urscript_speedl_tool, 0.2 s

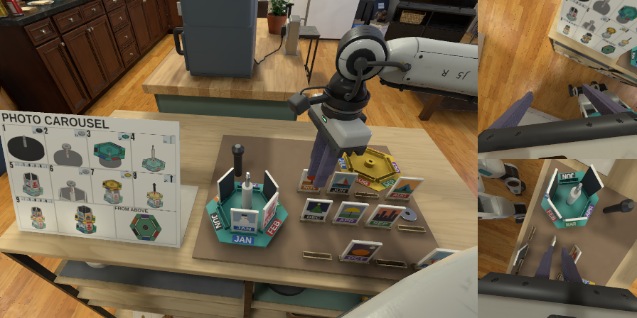R 169 381 341, -1 100 0, -16 0 99, 22. L -472 175 58, 0 100 0, 90 0 44, 128. Base. Head -26 44. Camera 1350, 0 69 72, 100 0 0

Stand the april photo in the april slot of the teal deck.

speedl(in_tool([-0.213, -0.080, 0.094, -0.03, 0.00, 0.84]), a=5) # right
rq_move(210) # right
speedl(in_tool([0.000, 0.000, 0.000, 0.00, 0.00, 0.00]), a=5) # left
rq_move(0) # left
set_base([0.000, 0.000, 0.00])
set_head([0.00, 0.00])
